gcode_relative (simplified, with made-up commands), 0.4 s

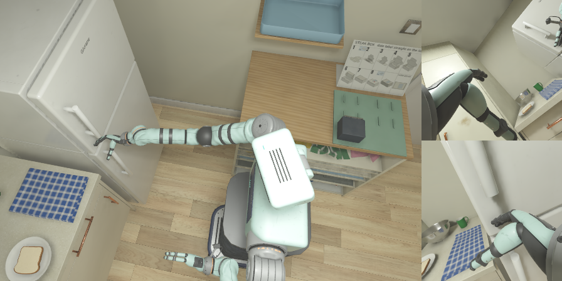R 727 -155 1136, 56 72 -41, 79 -61 0, 81, tips 13 -10 103, 17 85 106, 4 89 106. L 315 230 1115, 88 1 -47, -47 0 -88, 81, tips 13 26 94, 17 -104 94, 4 -104 95. Base. Camera 160 263 2250, 7 -43 -90, -99 -14 -1

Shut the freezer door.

T1 G91 G1 X-50.3 Y4.0 Z-1.0 A0.0 B0.0 C0.0 S80.0
T1 M100 (index) -0.3 -2.0 0.5
T2 G91 G1 X1.1 Y0.3 Z-0.2
M100 (base) 0.4 0.0 0.0
